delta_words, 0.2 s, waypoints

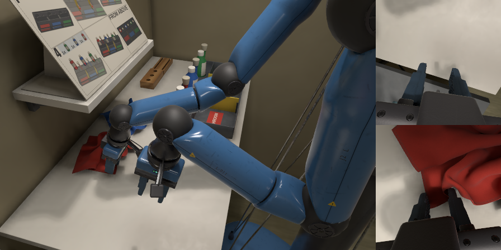R -234 682 644, -28 96 7, 25 0 97, 33. L -70 537 422, -23 97 6, 94 24 -24, 40. Base. Camera 704, 2 62 79, 100 -3 0

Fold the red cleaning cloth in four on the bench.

R up 13 away 1 tipaway 1 tipleft 2 L right 1 B500500500
